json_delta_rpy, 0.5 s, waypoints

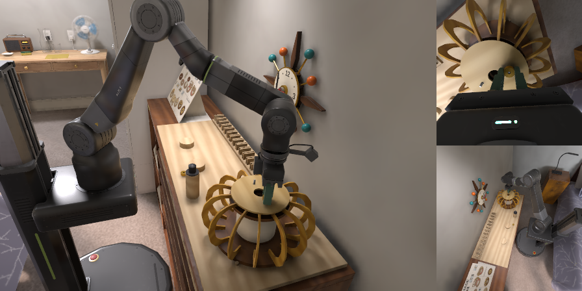R 508 -366 185, 0 0 -100, -41 -91 0, 22. Base. Camera 196 -855 655, 28 82 -49, 95 -31 4

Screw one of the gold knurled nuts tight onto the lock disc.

{"arm": {"position": {"x": 0.2, "y": 0.2, "z": 0.0}, "rotation": {"roll": 0.0, "pitch": 0.1, "yaw": -63.0}, "grip": 0.00}, "base": {"forward": -0.1, "left": 0.1, "turn_left": 0.0}}
